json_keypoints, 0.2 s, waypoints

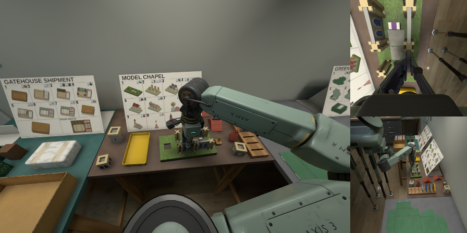R 523 -87 925, 0 0 -100, -100 -6 0, 6. Base. Head -5 43. Camera 239 -7 1346, 73 -7 -68, -9 -100 0
{"arm": {"points": [522.8, -86.5, 1044.5, 535.7, -86.0, 924.5, 509.8, -87.4, 924.5]}, "base": [0.0, 0.0, 0.000], "head": [-0.089, 0.746]}

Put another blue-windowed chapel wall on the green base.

{"arm": {"points": [522.7, -86.5, 1043.5, 540.8, -85.7, 923.5, 504.7, -87.7, 923.5]}, "base": [-0.1, -0.1, 0.000]}
